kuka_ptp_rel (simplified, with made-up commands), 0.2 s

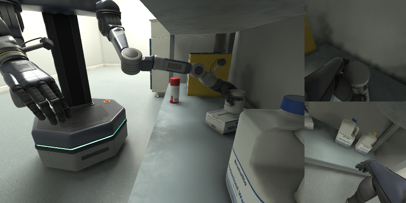R joints -5 24 3 108 17 -92 -14, 503 -114 220, 5 12 -99, 91 40 9, 96, tips 15 -12 123, 21 106 124, 4 106 125, -13 107 122, -28 104 102. L joints 2 57 79 54 -52 -25 50, 621 587 130, 68 8 -73, 10 -100 -2, 75, tips 15 -3 124, 21 -92 125, 4 -94 125, -13 -91 121, -27 -87 110. Torso joints 108. Camera 927 -91 374, -78 52 -36, 56 83 -1

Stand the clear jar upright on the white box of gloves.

L: PTP_REL {A1 -0.33, A2 -0.38, A3 -0.07, A4 0.76, A5 1.07, A6 -0.28, A7 -0.74}
L: GRIP(80.8)
L: SET_thumb({thumb_x 0.2, thumb_y 2.7, thumb_z -0.1})
L: SET_index({index_x 0.0, index_y -3.5, index_z -0.2})
L: SET_middle({middle_x 0.0, middle_y -3.3, middle_z -0.1})
L: SET_ring({ring_x -0.2, ring_y -4.1, ring_z 0.0})
L: SET_little({little_x 0.1, little_y -2.7, little_z -0.2})
